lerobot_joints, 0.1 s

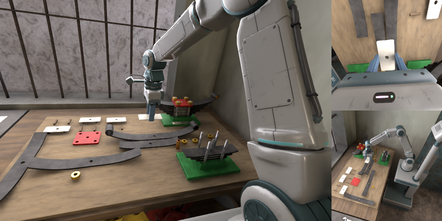R joints -2 27 18 101 -10 53 -67, 545 139 147, 0 0 -100, 100 1 0, 44. Torso joints 495. Base. Camera -32 256 462, 86 -27 -44, -25 -96 11
{"j1.pos": -1.9, "j2.pos": 27.0, "j3.pos": 18.2, "j4.pos": 100.8, "j5.pos": -9.9, "j6.pos": 53.5, "j7.pos": -66.6, "grip.pos": 40, "t1.pos": 494.8, "forward.pos": 0.0, "left.pos": 0.0, "turn_left.pos": 0.0}

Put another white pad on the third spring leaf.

{"j1.pos": 3.7, "j2.pos": 20.2, "j3.pos": 18.5, "j4.pos": 109.4, "j5.pos": -7.9, "j6.pos": 51.7, "j7.pos": -72.2, "grip.pos": 36, "t1.pos": 494.8, "forward.pos": 0.0, "left.pos": 0.0, "turn_left.pos": 0.0}
